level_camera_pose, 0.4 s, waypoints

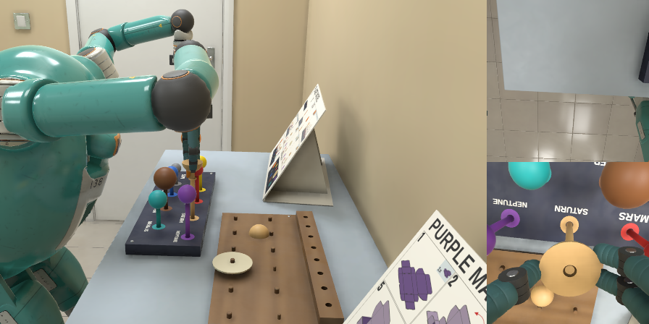R -108 346 1016, 1 100 0, -15 0 99, 39, tips 0 -28 145, 12 28 147, -12 28 146. L -186 292 1503, 0 100 0, -1 0 -100, 126, tips 0 75 145, 12 -74 147, -12 -74 147. Base. Camera 508, 1 32 95, 100 -3 0
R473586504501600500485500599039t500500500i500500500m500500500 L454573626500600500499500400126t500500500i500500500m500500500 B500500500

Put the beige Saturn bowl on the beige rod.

R473589504501600500485500599024t500513496i500489498m500490498
